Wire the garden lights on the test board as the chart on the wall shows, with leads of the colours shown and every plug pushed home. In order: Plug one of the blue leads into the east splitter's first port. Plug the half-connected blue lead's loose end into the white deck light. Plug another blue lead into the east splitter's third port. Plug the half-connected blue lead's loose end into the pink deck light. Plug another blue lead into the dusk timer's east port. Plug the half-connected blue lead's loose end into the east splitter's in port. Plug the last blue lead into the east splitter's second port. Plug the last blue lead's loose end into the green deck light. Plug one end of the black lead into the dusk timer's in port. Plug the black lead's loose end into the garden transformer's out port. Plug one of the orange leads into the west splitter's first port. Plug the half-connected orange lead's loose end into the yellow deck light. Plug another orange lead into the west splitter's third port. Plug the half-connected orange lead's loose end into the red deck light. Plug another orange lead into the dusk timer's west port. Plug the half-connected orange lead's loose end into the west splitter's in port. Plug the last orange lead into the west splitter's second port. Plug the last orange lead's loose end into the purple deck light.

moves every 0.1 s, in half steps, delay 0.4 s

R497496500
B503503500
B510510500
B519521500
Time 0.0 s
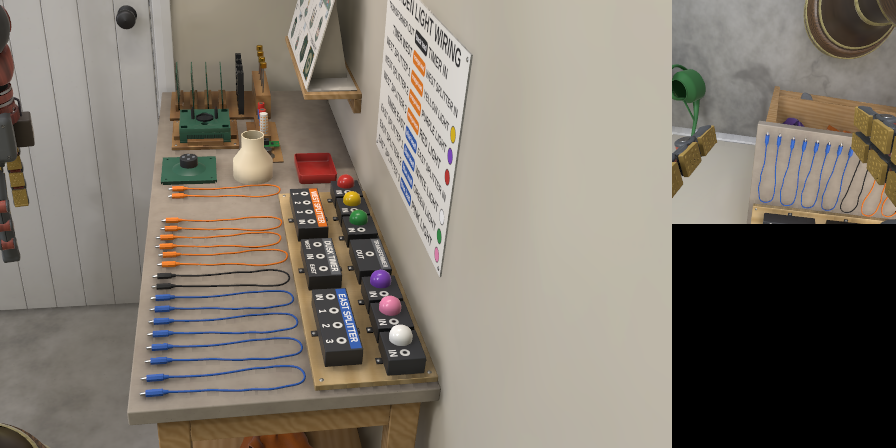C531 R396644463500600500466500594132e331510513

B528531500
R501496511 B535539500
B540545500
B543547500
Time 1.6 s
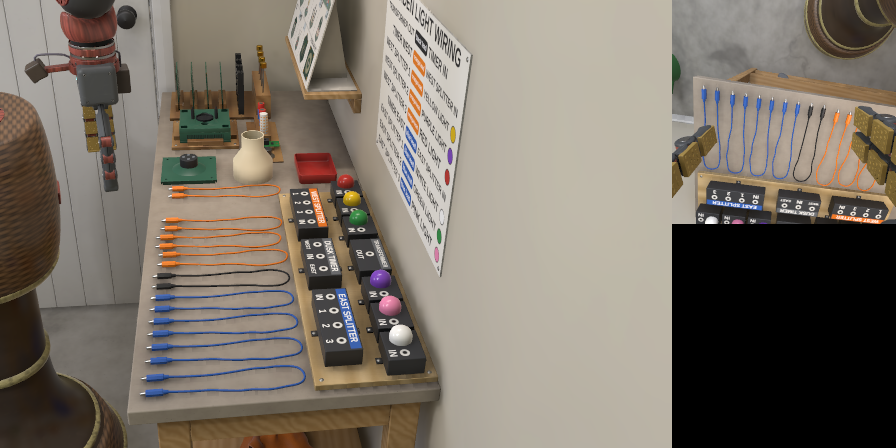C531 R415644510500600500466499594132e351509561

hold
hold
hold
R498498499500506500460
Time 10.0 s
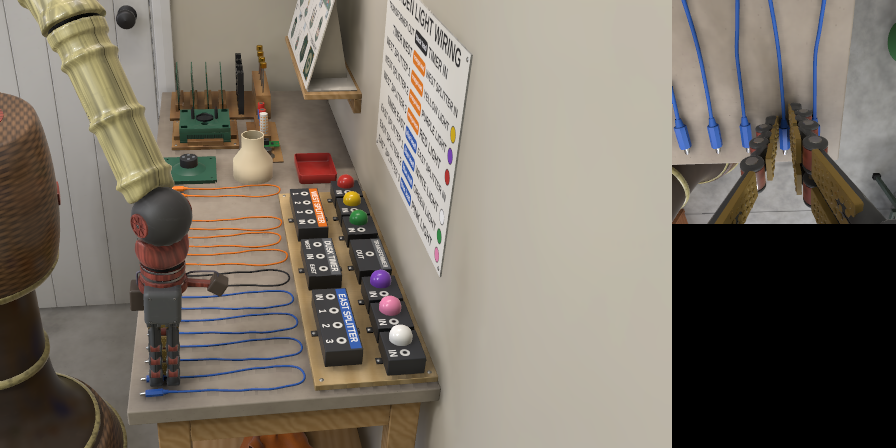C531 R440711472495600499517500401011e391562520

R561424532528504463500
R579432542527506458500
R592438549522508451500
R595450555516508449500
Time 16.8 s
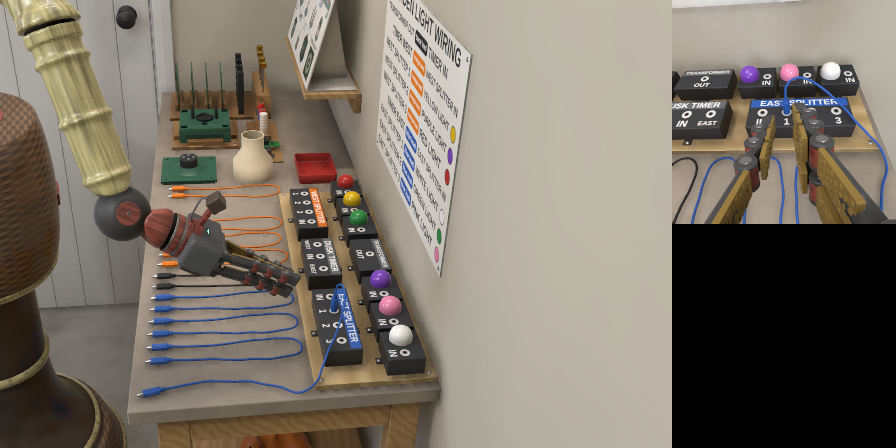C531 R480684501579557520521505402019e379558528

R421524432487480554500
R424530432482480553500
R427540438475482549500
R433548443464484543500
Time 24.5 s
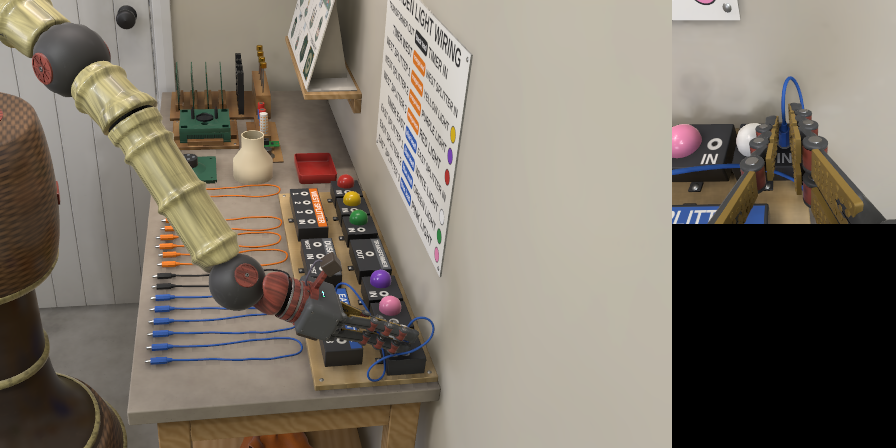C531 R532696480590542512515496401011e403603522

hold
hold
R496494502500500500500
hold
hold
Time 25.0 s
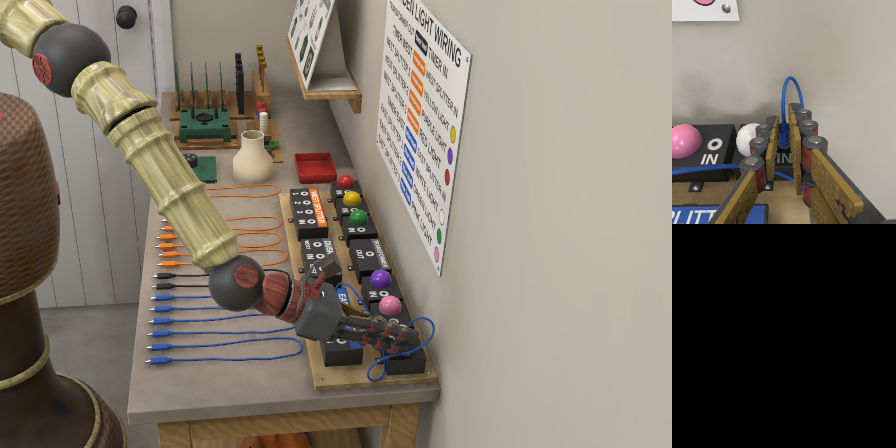C531 R532696480590542513516497401011e403603522

hold
R496494502498500499510
R496494502500500500508
hold
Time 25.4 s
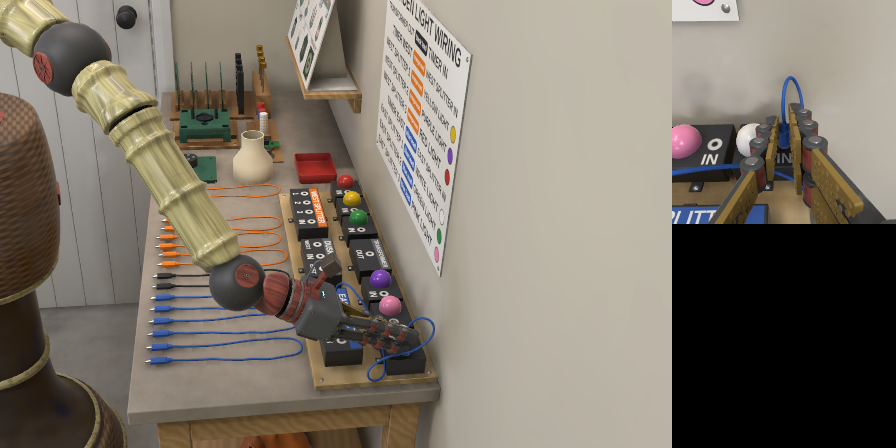C531 R532696480590542513516497401011e403602522

hold
hold
hold
R492494501
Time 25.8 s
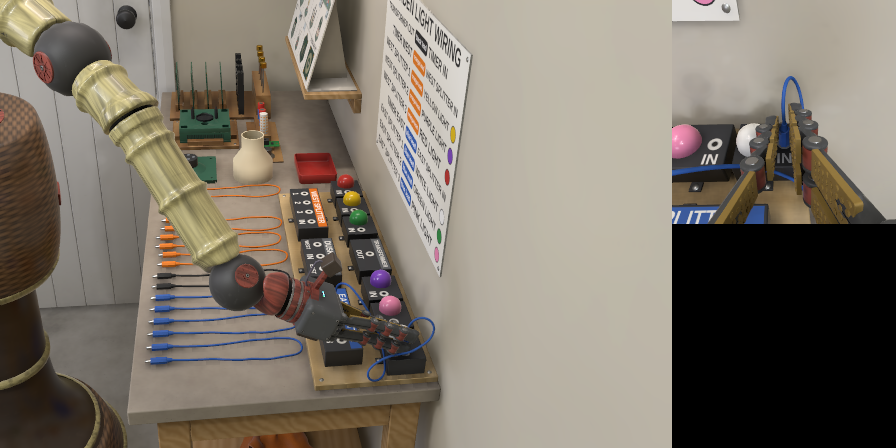C531 R532696480590542513516497401012e403602522

R479490501
R458480497
R437464492500500503500
R424444489501500511500
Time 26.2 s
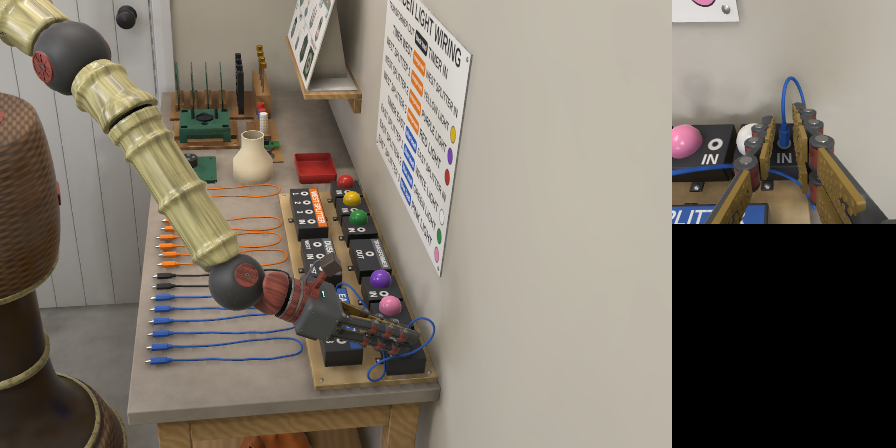C531 R531696480590542513516497401019e403602522

R421422489504500524500
R417414494506498536500
R399426500509496549500
R379452509510496554500
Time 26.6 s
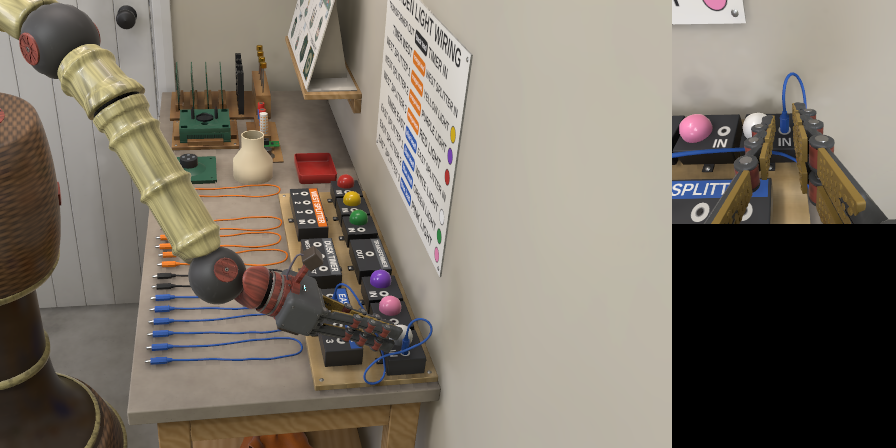C531 R520691478589545512515498401019e397590521

R364476518510494557500
R359496524508492556500
R356514524506492556500
R359530527500492557500
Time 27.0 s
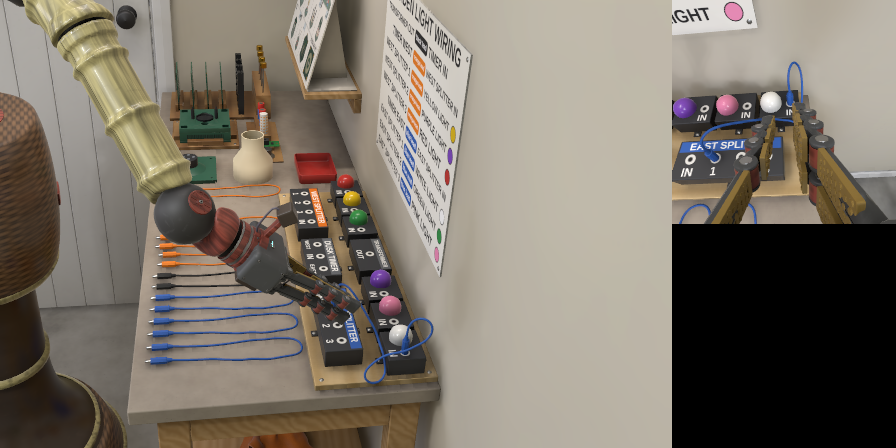C531 R501677478572567516515507401019e390563522

R362540526494492555500
R369550527487492554500
R379562527479492550500
R398566527473494545500
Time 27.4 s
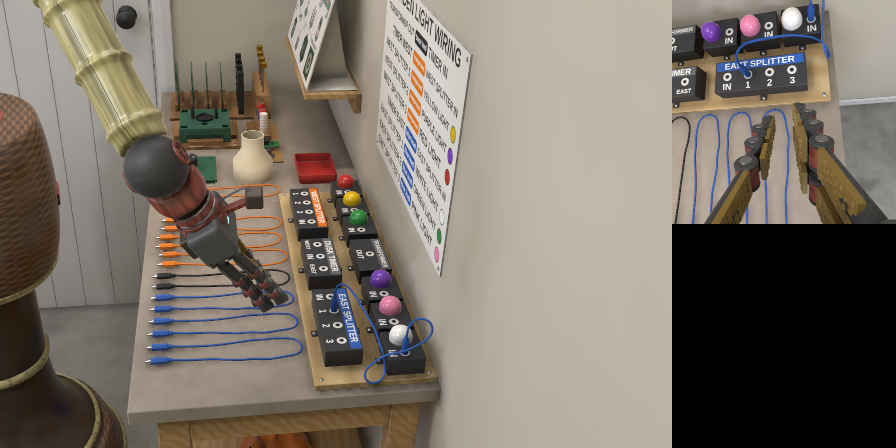C531 R473680483542588521515517403019e385550523

R418560521474496538500
R438546516479498529500
R458530510485500519500
R474516507490500512500
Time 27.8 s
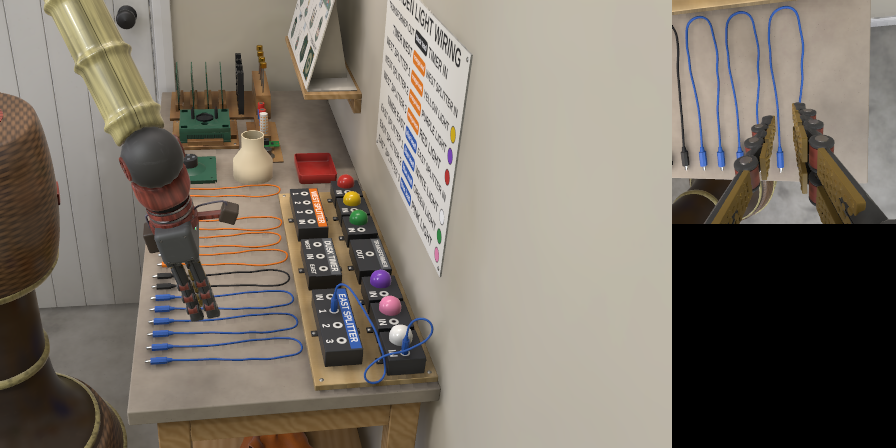C531 R449692488510599511515510402019e386547528

R487504503
hold
hold
hold
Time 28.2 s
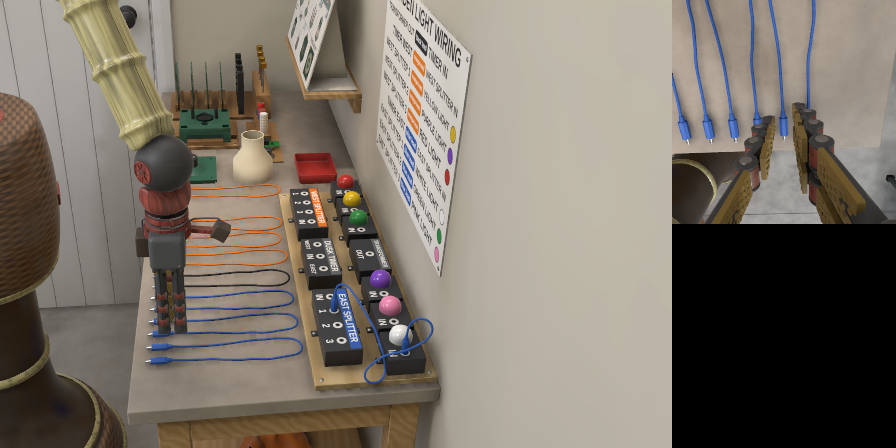C531 R440699490496600500515501401019e390548531

R497512500
R496526502
R495540503
R496540502498498499500
R495538503
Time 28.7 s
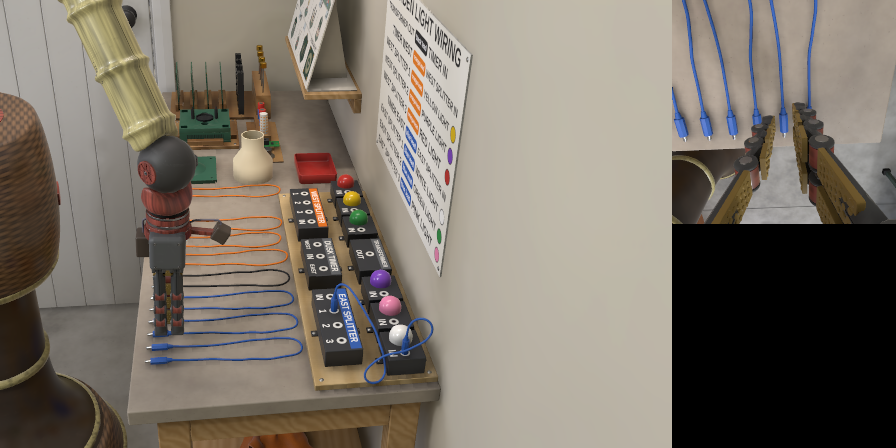C531 R439700491495600499515500401019e390549531

R496526502498500499500
R497512500
R497502500
hold
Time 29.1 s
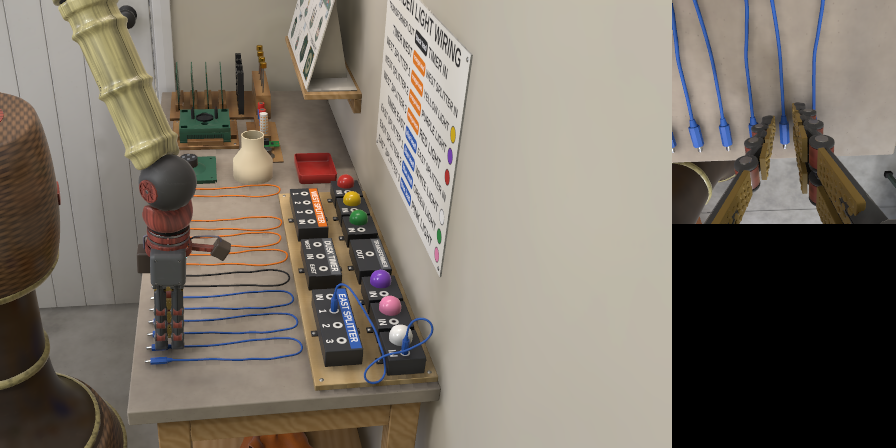C531 R439709491495600499516500401019e393555529

hold
R497500500500500500489
hold
hold
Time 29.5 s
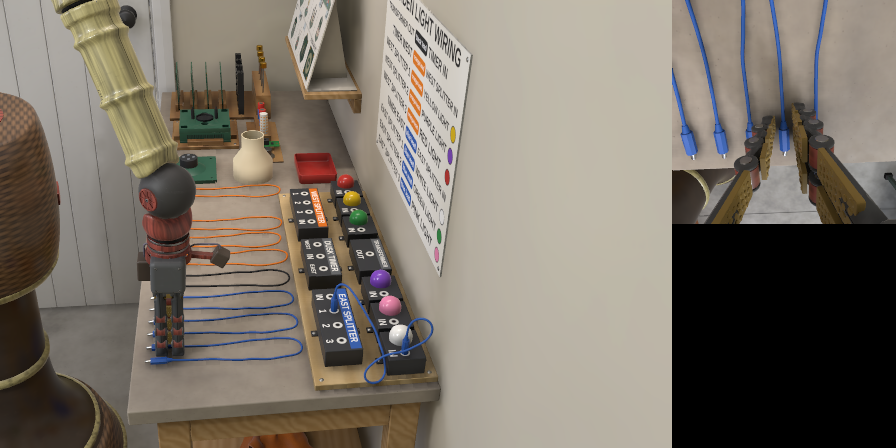C531 R439711491495600499515500401019e393556529

hold
hold
hold
hold
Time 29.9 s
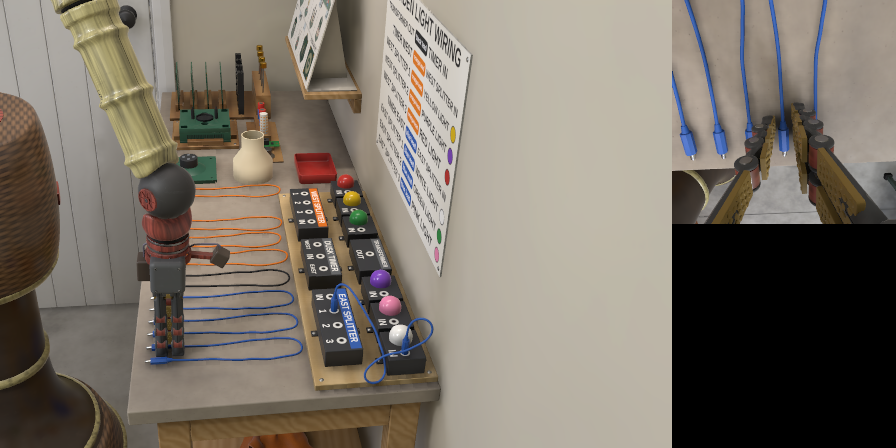C531 R439711491495600499515499401014e393556529

R497498503500500500496
R497492503501500498504
R500482503504500495500
R504460501508500491500
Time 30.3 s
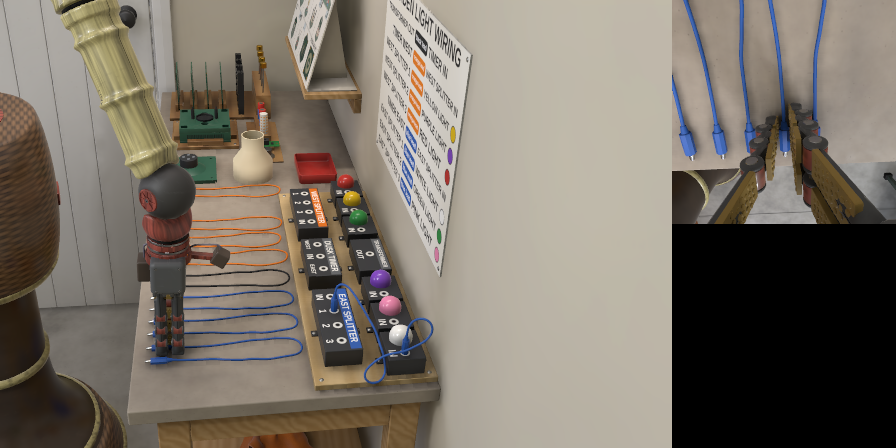C531 R439711491495600499515499401011e393556529

R510436500514500483500
R528422497520502475500
R550420492525504469500
R573426490528504463500
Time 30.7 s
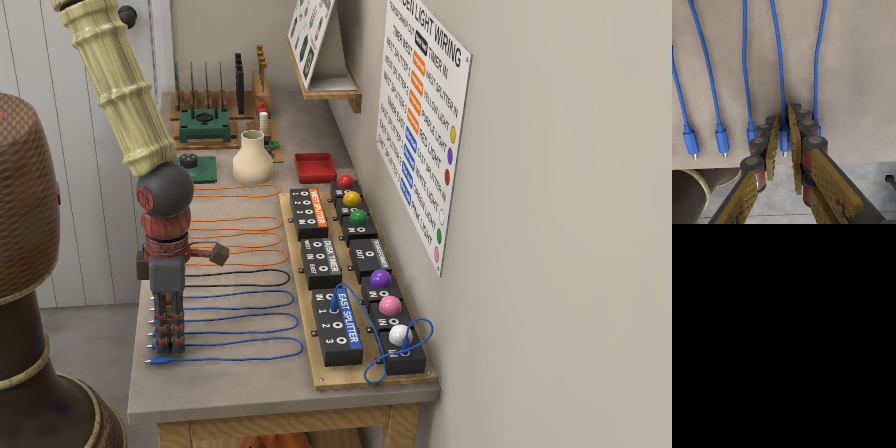C531 R439708491498600501515501401011e392554529

R591430487524506455500
R601438487519506448500
R604448490512508445500
R606462491504508444500
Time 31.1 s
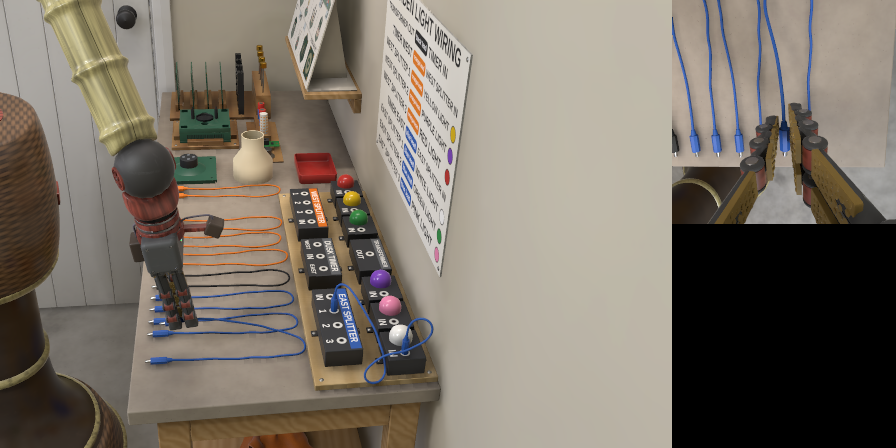C531 R449694490517597516515513402011e385548526

R604474493499510445500
R603484494496508445500
R600492494492508444500
R599498493492506444500
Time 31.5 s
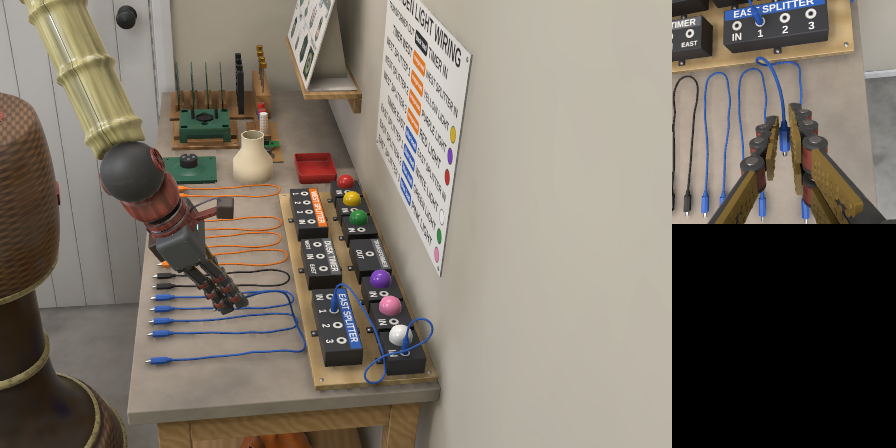C531 R470684487550584522516517403011e383550523

R595504495490504446500
R587514499492504452500
R571526504496504461500
R552530506500502469500
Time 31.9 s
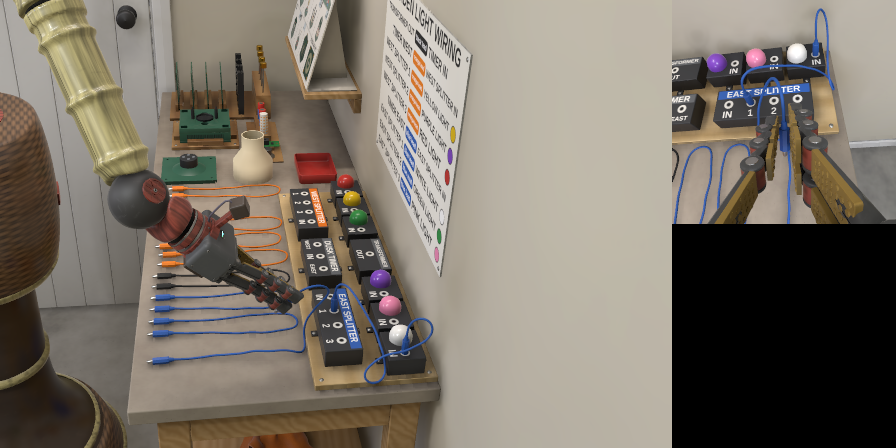C531 R491683486577561517516507401011e385563523

R531524507501502480500
R515512504502500488500
R503502505
hold
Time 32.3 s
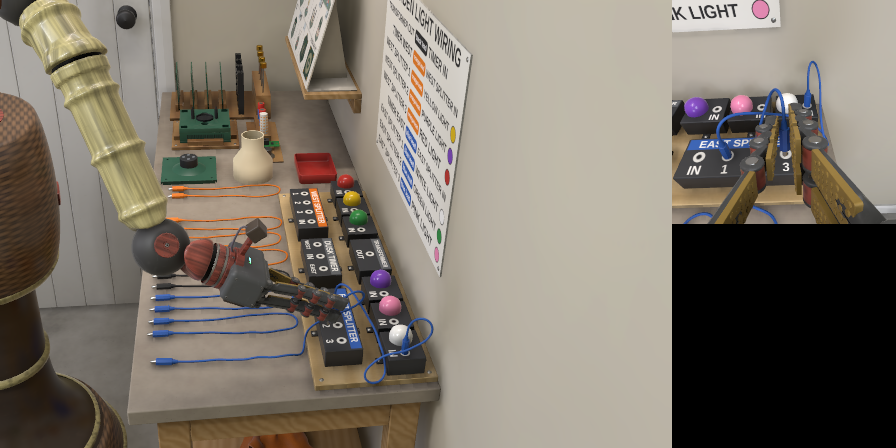C531 R506688486591539514515500401011e391581522

hold
hold
Re499512504
R499502502
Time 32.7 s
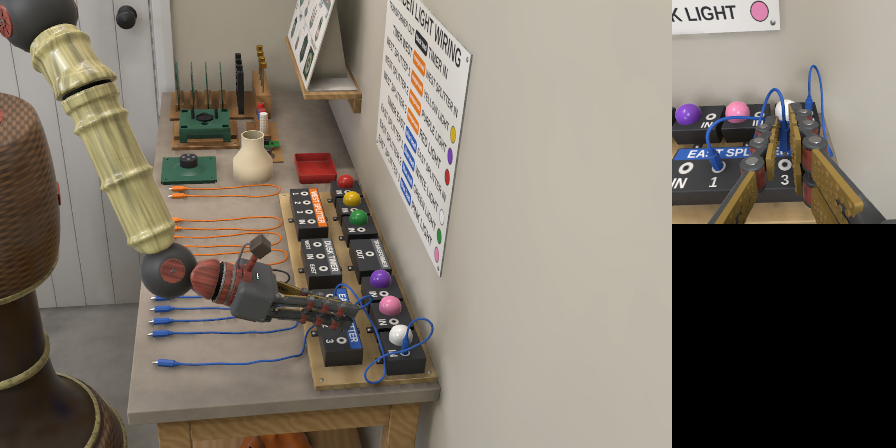C531 R508690486593534514515500401011e392586522

R500516503497500500500
R500526503
R499524502497502500500
R494512501
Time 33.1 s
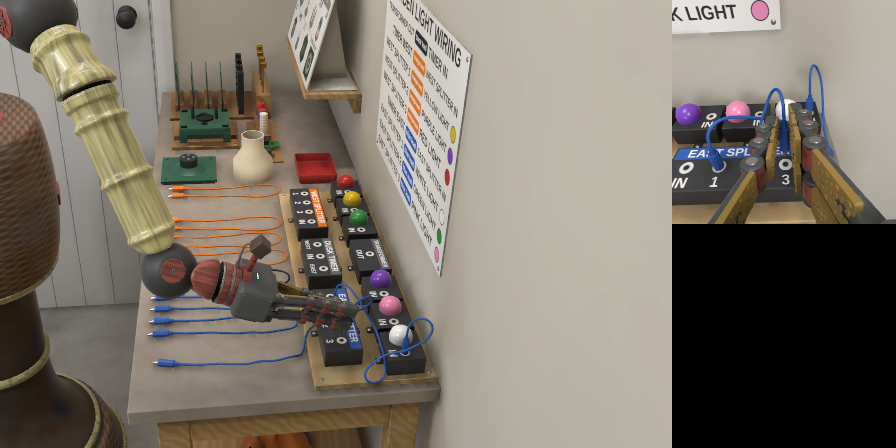C531 R509690486593534514515500401011e392587522

R486504501
R482504500
R479506501
R480512502
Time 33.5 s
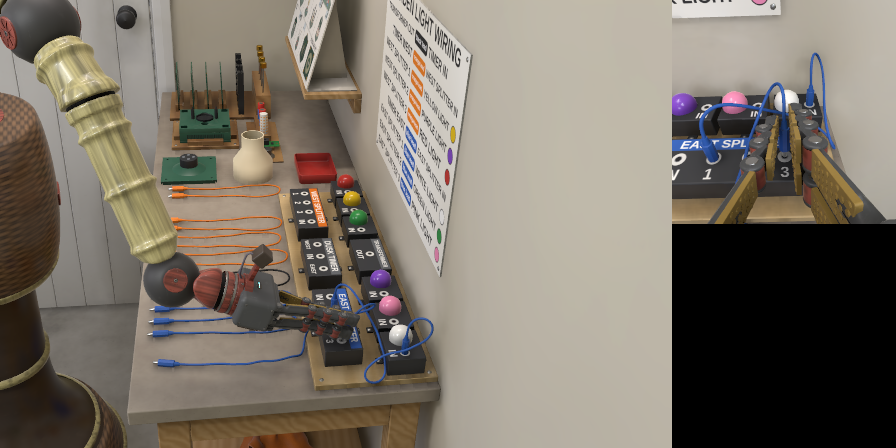C531 R509695486593534513515498401011e393591522

R485518503501500506500
R488524505499500507500
R489524507
R488526508499500507500
